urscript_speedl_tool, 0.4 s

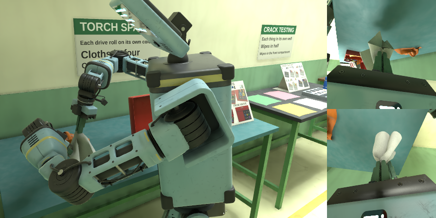R -340 453 1011, -25 97 -6, 77 16 -62, 3. L -373 528 959, 24 72 66, -87 -15 47, 2. Base. Camera 665, 1 32 95, 100 -4 0

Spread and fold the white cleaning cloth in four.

speedl(in_tool([0.000, 0.000, 0.000, 0.00, 0.00, 0.00]), a=5) # right
rq_move(247) # right
speedl(in_tool([-0.004, 0.000, 0.001, 0.00, 0.00, 0.00]), a=5) # left
rq_move(247) # left
set_base([0.000, 0.000, 0.000])
